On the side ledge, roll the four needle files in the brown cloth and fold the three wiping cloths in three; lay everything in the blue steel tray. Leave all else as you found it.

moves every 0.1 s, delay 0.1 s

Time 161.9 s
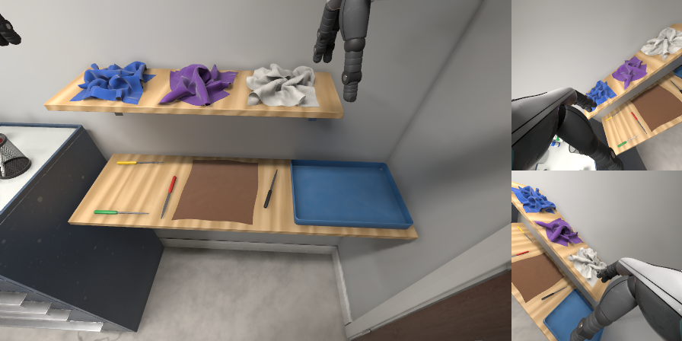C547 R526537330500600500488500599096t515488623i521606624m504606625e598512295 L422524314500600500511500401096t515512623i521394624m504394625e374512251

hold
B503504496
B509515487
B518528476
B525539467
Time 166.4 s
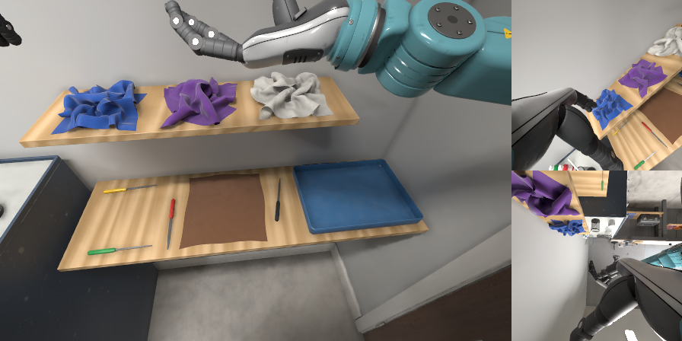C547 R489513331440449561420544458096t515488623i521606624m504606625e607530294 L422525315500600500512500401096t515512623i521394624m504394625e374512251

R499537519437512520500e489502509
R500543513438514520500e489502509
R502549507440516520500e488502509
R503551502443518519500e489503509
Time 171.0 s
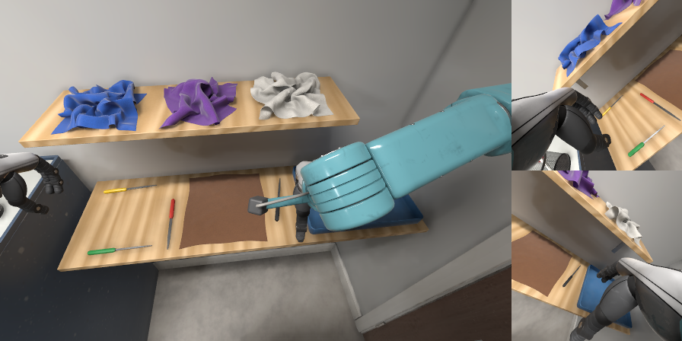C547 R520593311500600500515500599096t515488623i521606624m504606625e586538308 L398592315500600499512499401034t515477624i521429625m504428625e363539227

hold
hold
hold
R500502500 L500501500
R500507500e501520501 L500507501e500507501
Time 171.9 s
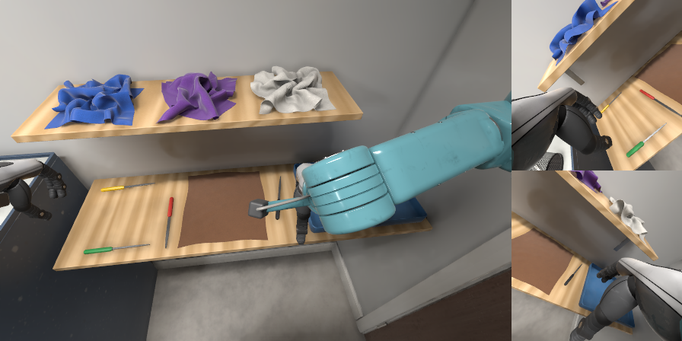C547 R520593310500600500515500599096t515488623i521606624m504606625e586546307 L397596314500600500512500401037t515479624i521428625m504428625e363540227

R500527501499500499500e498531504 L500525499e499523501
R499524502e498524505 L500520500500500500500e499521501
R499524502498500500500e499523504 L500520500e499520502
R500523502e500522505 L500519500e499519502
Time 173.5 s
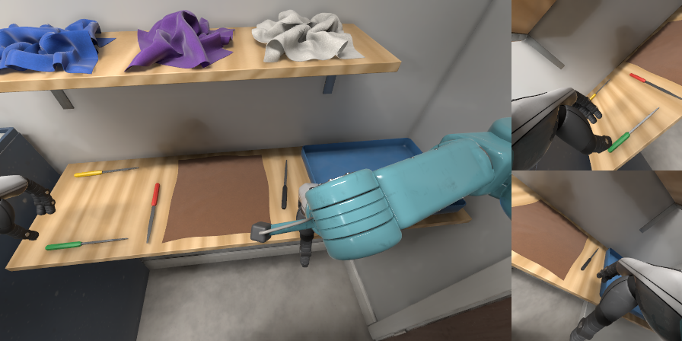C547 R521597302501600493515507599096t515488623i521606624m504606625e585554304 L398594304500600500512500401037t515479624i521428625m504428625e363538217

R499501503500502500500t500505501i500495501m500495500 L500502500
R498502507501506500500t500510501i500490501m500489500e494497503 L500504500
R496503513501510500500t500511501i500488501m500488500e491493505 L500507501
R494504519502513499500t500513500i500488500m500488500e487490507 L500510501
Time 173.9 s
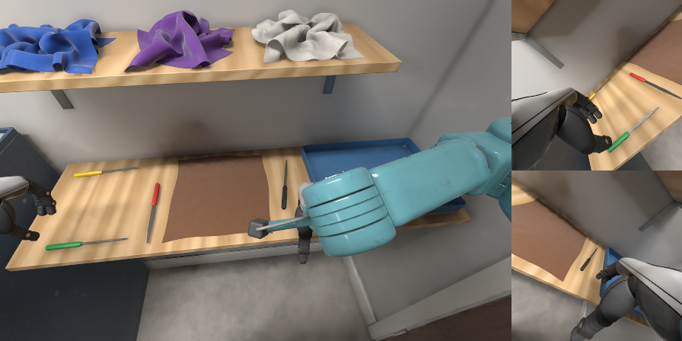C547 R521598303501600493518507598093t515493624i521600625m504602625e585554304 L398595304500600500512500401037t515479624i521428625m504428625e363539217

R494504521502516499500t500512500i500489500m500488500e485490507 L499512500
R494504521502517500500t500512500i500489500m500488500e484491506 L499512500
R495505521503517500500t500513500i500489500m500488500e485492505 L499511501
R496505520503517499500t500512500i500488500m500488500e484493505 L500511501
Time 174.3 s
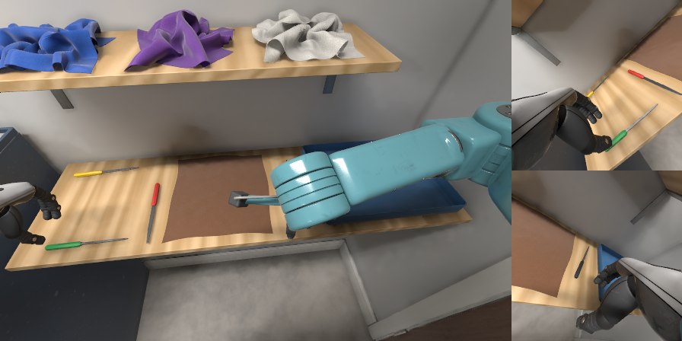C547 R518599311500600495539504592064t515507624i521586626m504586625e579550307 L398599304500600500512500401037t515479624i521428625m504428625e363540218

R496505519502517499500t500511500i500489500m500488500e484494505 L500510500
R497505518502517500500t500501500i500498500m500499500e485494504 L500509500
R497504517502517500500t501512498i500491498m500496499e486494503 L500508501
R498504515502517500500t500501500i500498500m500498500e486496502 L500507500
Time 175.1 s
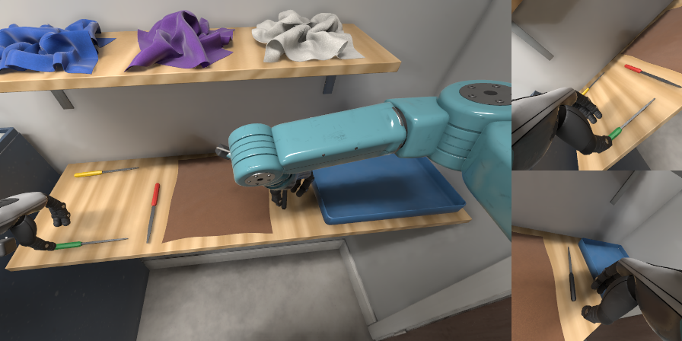C547 R516604326500600500579500561033t515523624i521570625m504572625e566544310 L398607304500600500512500401037t515479624i521428625m504428625e363542219

R500503515500517500500t500495501i500504501m500501501e487491501 L499505500
R501504515501517500500t500496501e488491500 L500505500
R501504514501517500500e487492500 L500505500
R501504513500517500500e486493500 L500504500
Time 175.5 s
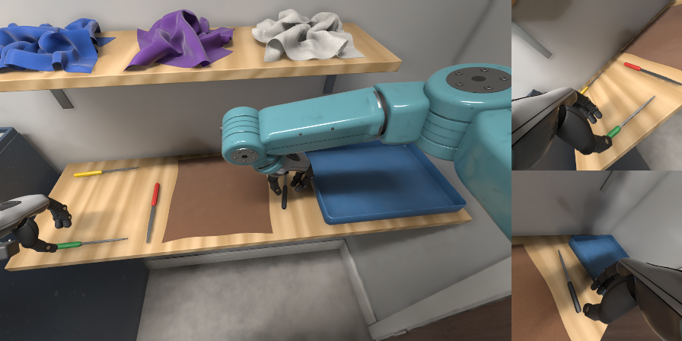C547 R516605333500600500592500539030t515525624i521570625m504571625e561540310 L398609304500600500512500401037t515479624i521428625m504428625e363542219

R501505512500517500500e486494500 L500505500
R501505511500517500500e486498500 L500505501
R501505510500517500500e487504500 L500505500
R502506508500517500500e490507499 L500505500
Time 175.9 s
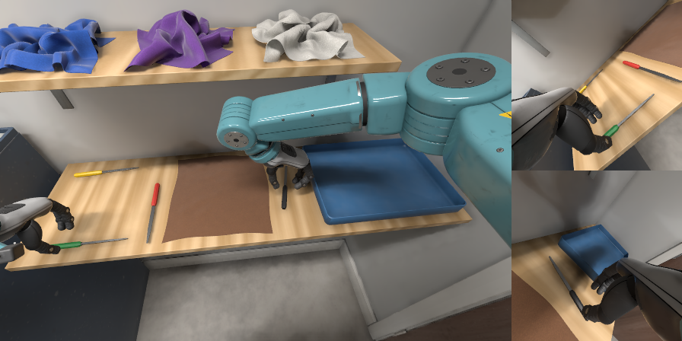C547 R517607338500600500599500515033t515523624i521571625m504571626e555538310 L398611304500600500512500401037t515479624i521428625m504428625e363543220

R501506506501516500500 L500506500
R500507504501514500500 L500507500
R500510503500510500500 L500508500
R501512502500505500500 L500509500
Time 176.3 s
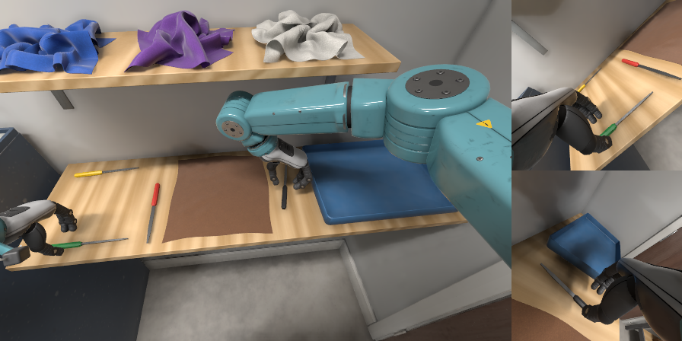C547 R517610341500600500600500492033t515523624i521571625m504571626e551542310 L398613305500600500512500401037t515479625i521428625m504428625e363544221

R501514501 L500510500
R500517501 L500510500
R500517501 L500510500
R500513501 L500508500
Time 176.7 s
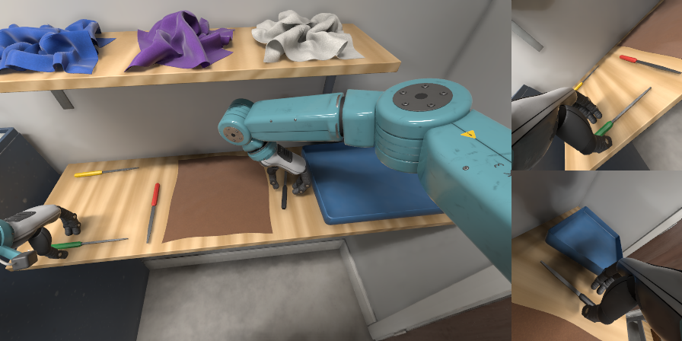C547 R517615341500600500599500487033t515523624i521571625m504571626e549546309 L398617305500600500512500401037t515479624i521428625m504428625e363545221

R500508500 L500505500
hold
hold
R500502500t500505500i500495500m500495500 L500502500t500494500i500504500m500505500
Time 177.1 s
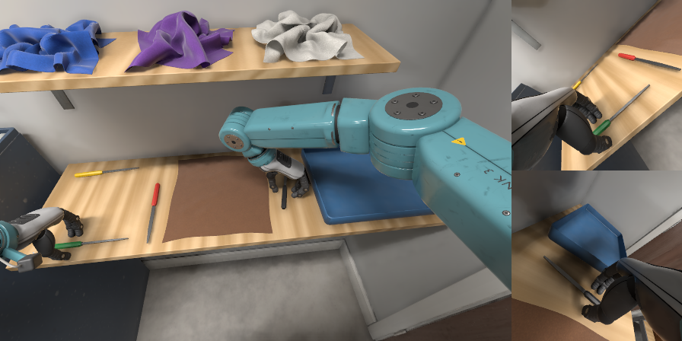C547 R517619342500600500599500487033t515523624i521571625m504571626e548548309 L398619305500600500512500401037t515479624i521428625m504428625e364546222

R500501500 L500501500
Rt500506500i500494500m500494500 Lm500505500
Rt500506500i500494500m500494500 Lt501493500i500504501m500505500
Rt500506500i500495500m500495500 Lm500505500
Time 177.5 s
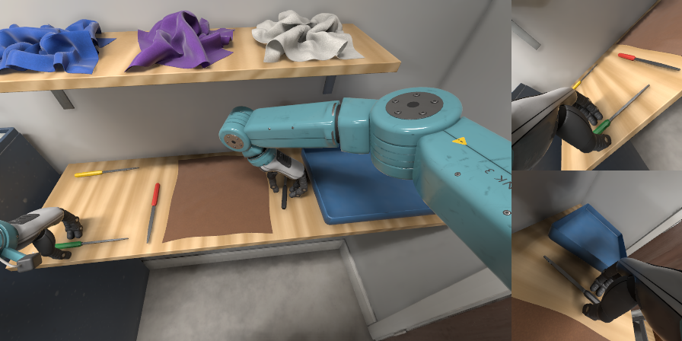C547 R517619342500600500599500487026t515525625i521566626m504567626e548548309 L398619305500600500512500401030t515477625i521431625m504432625e364546222

Rt500506500i500494500m500494500 Lt500494500i500505500m500505500
Rt500506500i500494500m500494500 Lt500494500i500507500m500505500
Rt500507500i500494500m500494500 L500501499t500494500i500507500m500505500
Rt500508499i500494499m500494499 Lt500493500i500506500m500505500
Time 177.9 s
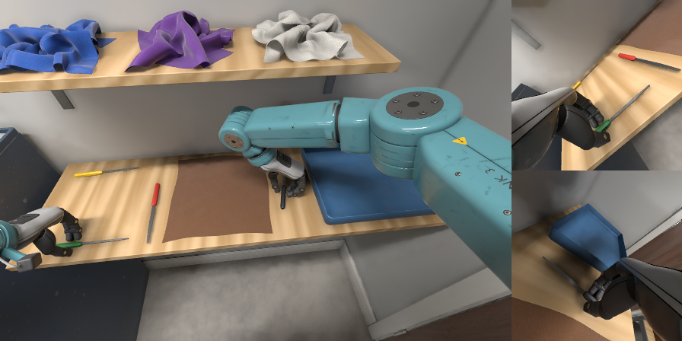C547 R517619342500600500599500487014t515530625i521559626m504559626e548548309 L398619305500600500512500401018t515471625i521438626m504439626e364546222

Rt500509499i500494500m500494500 Lt500493499i500507499m500505499
Rt500506498i500498499m500499499 Lt500492499i500507499m500505500
Rt501511497i500495498m500498499 Lt500496499i500503500m500501500
Rt501517494i499492496m500496497 Lt501490497i500504498m500501499
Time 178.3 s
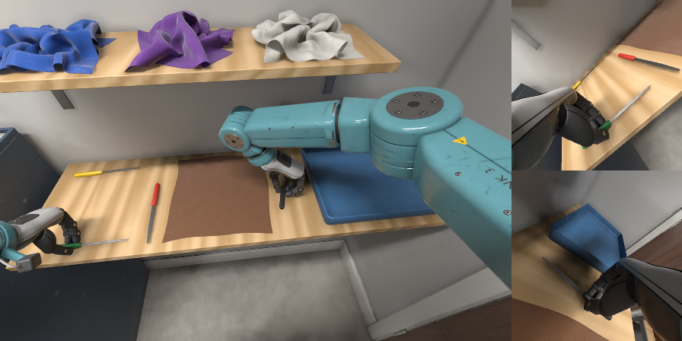C547 R517619342500600500599500487009t515531626i521556626m504556626e548548309 L398619305500600500512500401009t515468625i521443626m504443626e364546222

Rt502520493i499489495m500494497 Lt501484495i499507497m500503498
R501501500i499490496 Lt502481493i499510495m500505497
R501498500t502518494 L500498500
R501494500 L500494500i499511496m500506497
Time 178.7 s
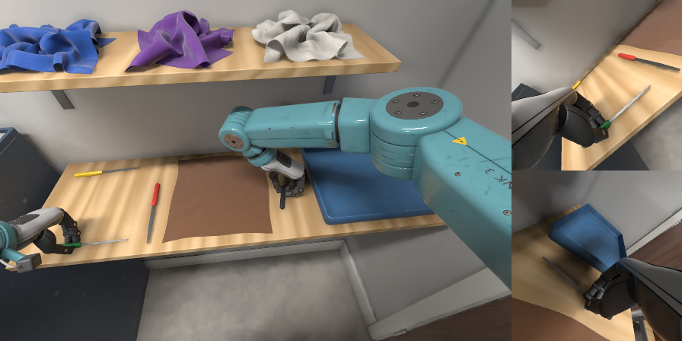C547 R517619342500600500599500487007t515533625i521555625m504556625e548548309 L398619305500600500512500401007t515465625i521443625m504443625e364546222

R500490500i499489496 L500490501
R500487500 L500487500t502483495
R500486500 L500486500
R500486500 L500487500
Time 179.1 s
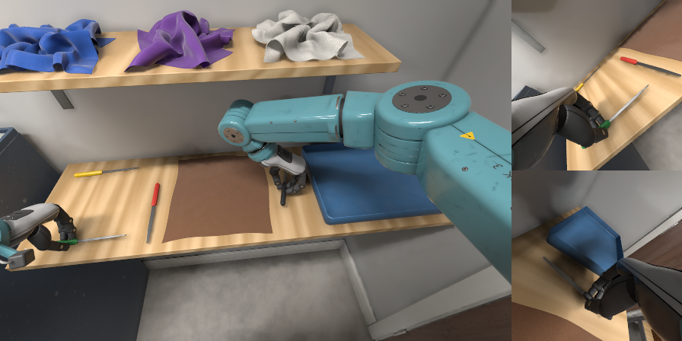C547 R517615342500600500599500487007t515533625i521555626m504556625e549546310 L398615305500600500512500401007t515465624i520443626m504443625e363545221

R500489500 L500489500
R500493500 L499492500
hold
hold
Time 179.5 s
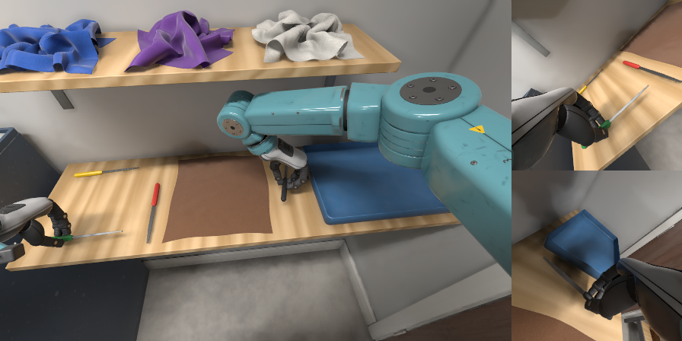C547 R517611342500600500599500487007t515533625i521555626m504556625e550543310 L398610304500600500512500401007t515465625i520443626m504443625e363543220

hold
L511499505500501500500
L524498510
L536498515500502500500t501484494
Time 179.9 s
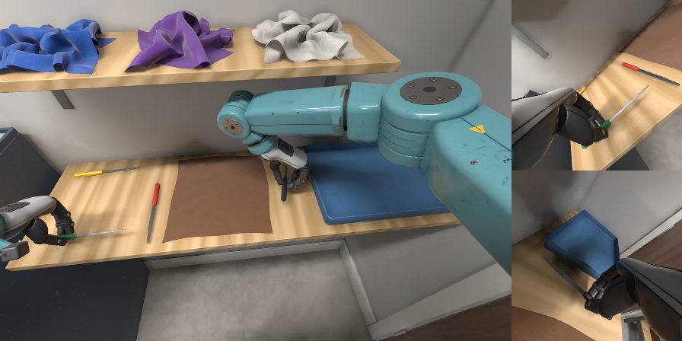C547 R517611342500600500599500487007t515533625i521555626m504556625e550543310 L401610306500600500511500401007t515465625i520443626m504443625e363544221

L544498518500502500500e509535536
L547498519500502500500e513537541
Re499496500 L546499518500502500500
L545499518500503500500
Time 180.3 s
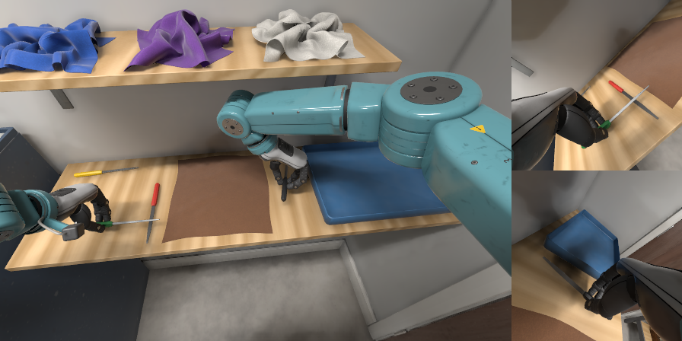C547 R517610341500600500599500487007t515533625i521555626m504556625e550543310 L419609313500600500508500400007t515465625i520443626m504443625e367556235

L545500517
R500500500 L545500516500502500500
L544501516500502500500
L546501516
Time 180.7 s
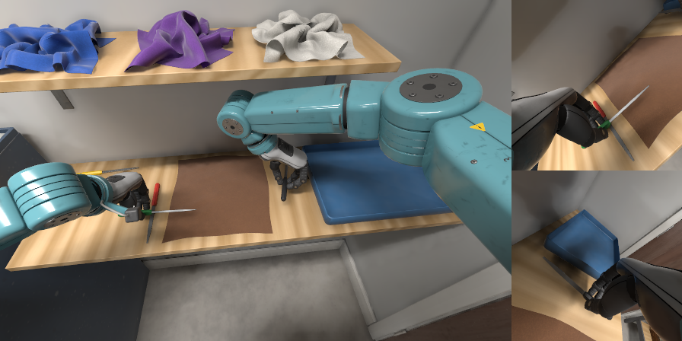C547 R517610342500600500599500487007t515533625i521555626m504556625e550542310 L438609320500600499505499400007t515465625i520443626m504443625e377568252

L548502516501501500500
L549504515e538512535
L545506514
L535507511
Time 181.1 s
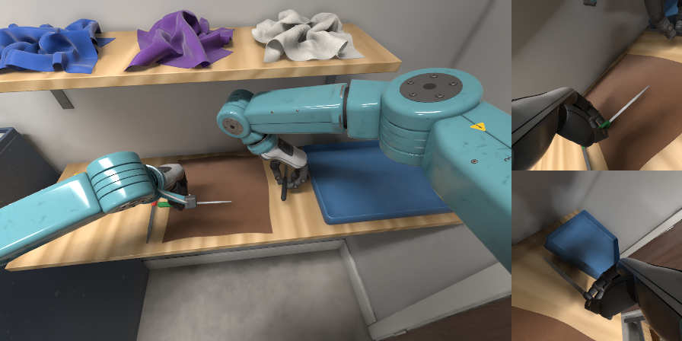C547 R517610342500600500599500487007t515533625i521555626m504556625e550542310 L458611327500600500504500400007t515465625i520443626m504443625e392574267

L523508507
L512511503
L505514501500500500500
L502513500
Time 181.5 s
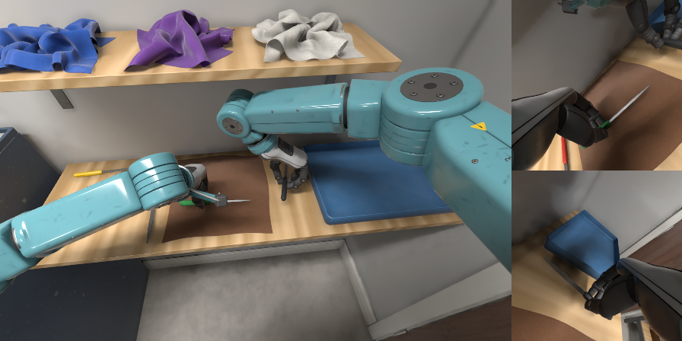C547 R517610342500600500599500487007t515533625i521555626m504556625e550542310 L466615329500600500504500400007t515465625i520443626m504443625e401578273

Rt501517494 L501510500
L500505500
hold
hold
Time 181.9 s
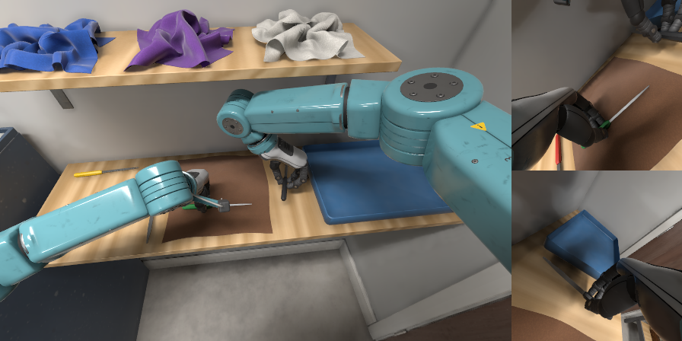C547 R517610342500600500599500487007t515533625i521555626m504556625e550542310 L467618330500600500504500400007t515465625i520443626m504443625e402579273

Lt500492498i500506498m500503499
Lt501500500i500501500m500501500
Lt500501500i500499500m500499500
Lt500501500i500498500m500498500
Lt500501500i500498500m500497500
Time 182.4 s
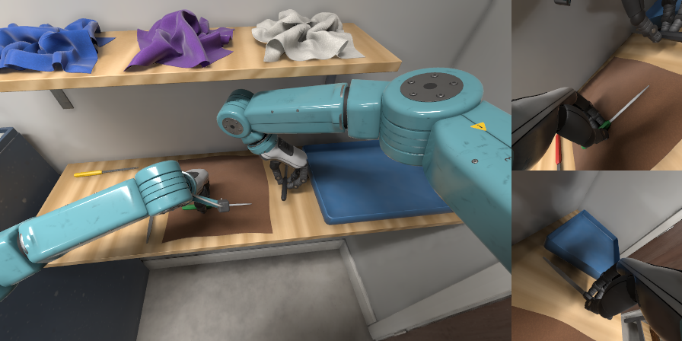C547 R517610342500600500599500487007t515533625i521555626m504556625e550542310 L467618330500600500504500400009t515467625i520442626m503443625e402579272

Lt500502500i500497500m500497500
Lt500507500i500491500m500492500
Lt500508500i500491500m500491500
Lt500506499
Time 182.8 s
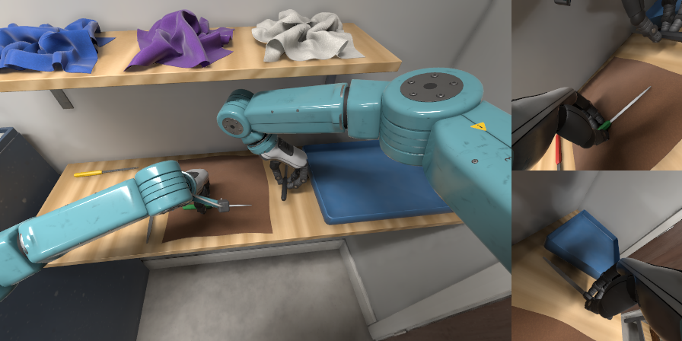C547 R517610342500600500599500487007t515533625i521555626m504556625e550542310 L467618330500600500504500400016t515470625i520438626m503438625e402579272

Lm501496500
Li501499500
hold
hold
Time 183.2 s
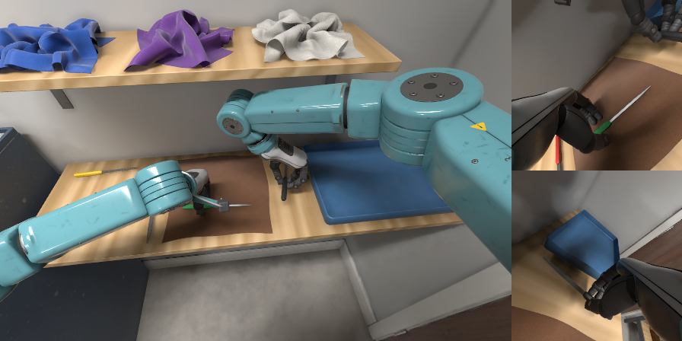C547 R517610342500600500599500487007t515533625i521555626m504556625e550542310 L467618330500600500504500400029t515475624i521431626m504431625e402579272

hold
hold
hold
hold
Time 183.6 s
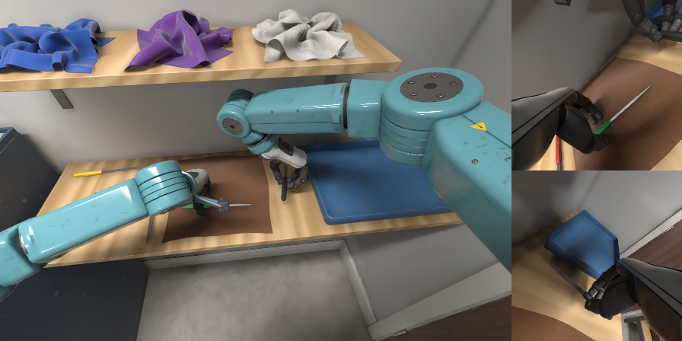C547 R517610342500600500599500487007t515533625i521555626m504556625e550542310 L467618330500600500504500400029t515475624i521431626m504431625e402579272

hold
L500496500
L500490500
L497485501500499500500
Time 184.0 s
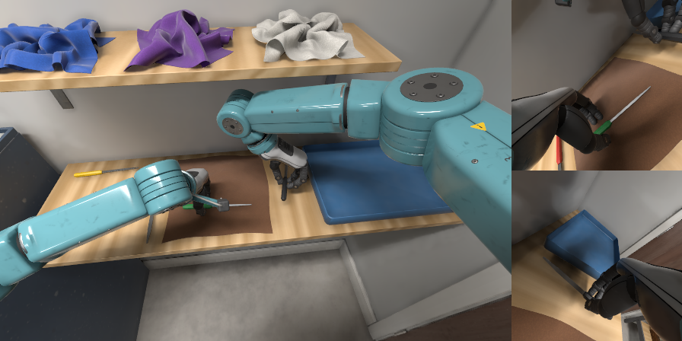C547 R517610342500600500599500487007t515533625i521555626m504556625e550542310 L466617330500600500504500400029t515475624i521431626m504431625e402579273

L492482502
L477481506500498500500
L464482508500498500500e476484492
L462486509500498500500e475484490
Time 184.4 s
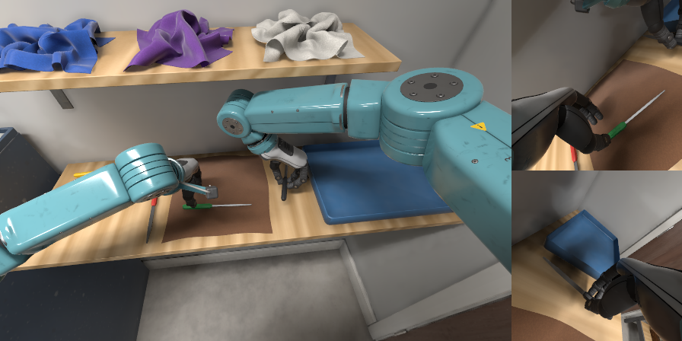C547 R517610342500600500599500487007t515533625i521555626m504556625e550542310 L462610331500600500505500400030t515475624i521431626m504431625e399576273

Rt500516495i499488495m501493497 L470490507500498500500
L483495504
L494498502
hold
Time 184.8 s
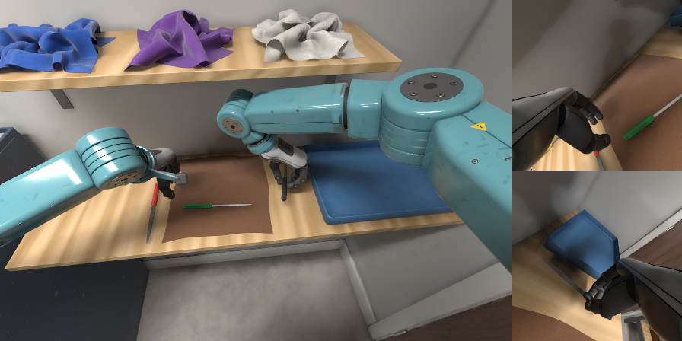C547 R517610342500600500599500487007t515533625i520555625m504555625e550542310 L450606334500600500508500400030t515475624i521431626m504431625e391571269

hold
R497500499500496500500 L493501502
R495500499500492500500 L485501504500499500500
R492500498500487500500 L477501507
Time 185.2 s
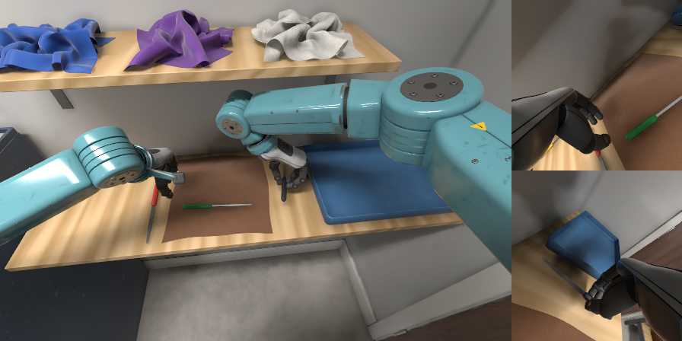C547 R517610341500600500599500489007t515533625i520555625m504555625e550542310 L449606334500600500508500400030t515475624i521431626m504431625e390571269

R490500498500484500500 L473502509501499500500
R489500498500482500500 L471502509501498500500
R489500498500482500500 L471502509501498500500
R489500498500482500500 L472502509501498500500
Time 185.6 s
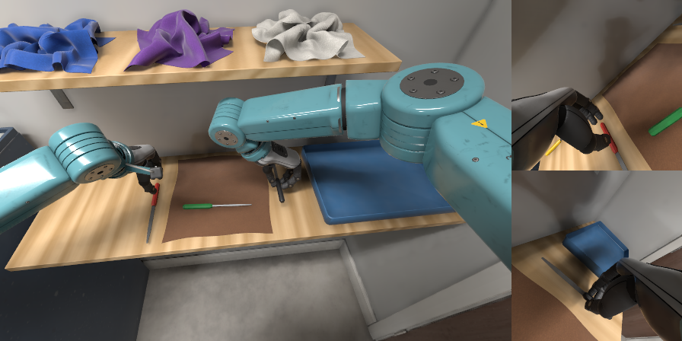C547 R512610341501600500599499514007t515533625i520555625m504555625e549541310 L437607338500600501511501401030t515475624i521431626m504431625e386570264

R489500498500483500500 L473502509501498500500
R489501498500483500500 L474502508501498501500
R489501498500482500500t502517495m500494497e499493500 L475502508501498500500
R489500498500482500500 L475502508501498500500e493493494
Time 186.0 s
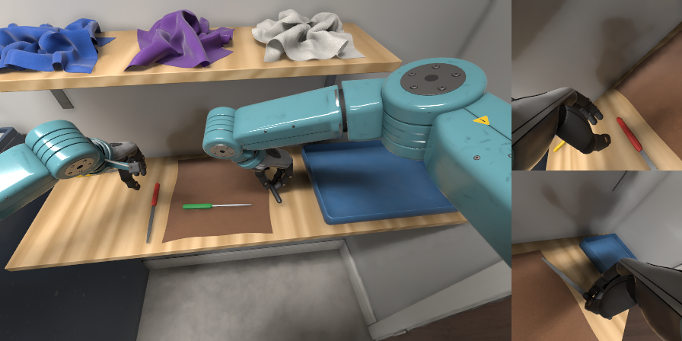C547 R508611340501600500592499539007t515533625i520555625m504555625e549539310 L425608341500600502513502401030t515475624i521431626m504431625e382568260

R488500498500483500500 L476502508501498500500
R488501497499483500500 L477501508
R489501498499482501500 L478502508500498500500
R488500498500482501500 L478501508501498501500
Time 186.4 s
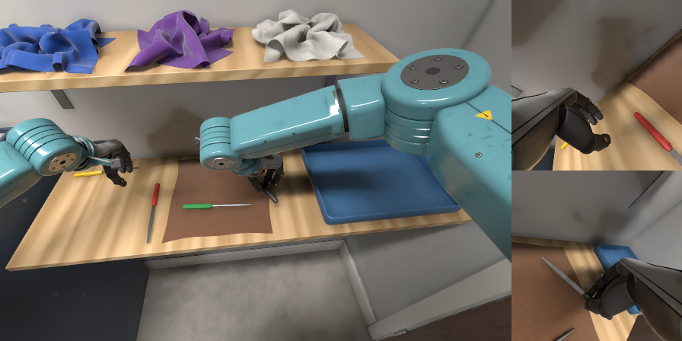C547 R503611339501600500581499559007t515533625i520555625m504555625e548537310 L416608345500600503515503401030t515475624i521431626m504431625e379566258

R488500498500483500500 L478501508
R486500497500483500500 L478502508501499500500
R485500497500482500500 L478502508
R485500497500482500500e498495500 L479501508501499500500
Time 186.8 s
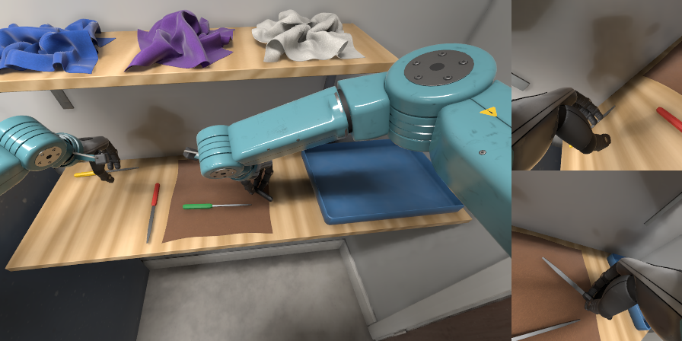C547 R498611338501600500563500578007t515533625i520555625m504555625e549536310 L407609348499600504517504402030t515475624i521431626m504431625e378565257

R485500498500482501500e498495500 L479501508
R484501497500483501500e499495499 L478502507
R484500497500483500500 L479501507501499500500
R485500497500482500500 L481501507
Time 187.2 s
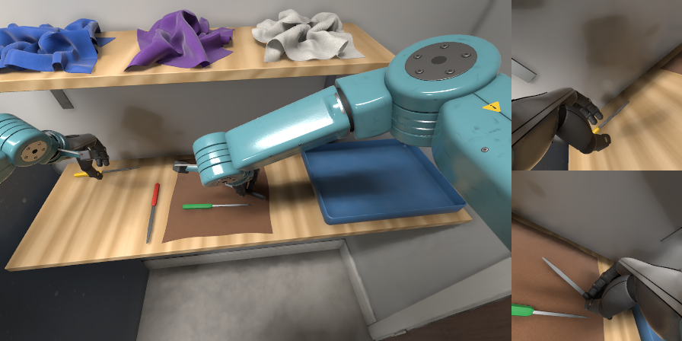C547 R491611337500600500538500592007t515533625i520555625m504555625e548534309 L397610352499600504518504402030t515475624i521431626m504431625e377564256

R487501498500482500500 L483503507501499501500
R489501499500483501500 L485502507
R489501498500483501500 L486502505501499500500
R491501498500482500500 L489502504501499500500
